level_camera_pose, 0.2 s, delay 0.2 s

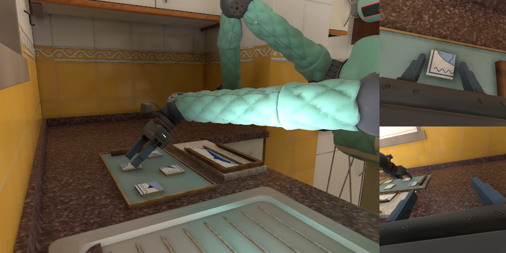R 42 149 1186, -85 1 -52, -52 -7 85, 110. L -165 243 719, -65 69 -30, -42 0 91, 67. Camera 1189, 0 20 98, 100 0 0
R511537547415501448448493585110 L459561430435569470458500591067

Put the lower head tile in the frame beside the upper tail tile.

L458563429435569470458500591067
